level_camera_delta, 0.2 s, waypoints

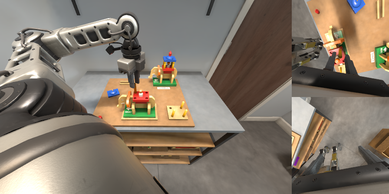R 433 161 -44, 0 100 0, 72 0 -69, 110. L -50 262 351, 0 100 0, 51 0 86, 28. Base. Head 44 45. Camera 1321, 0 71 71, 100 0 0

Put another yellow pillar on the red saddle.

R500500499 L520480490 B500500500
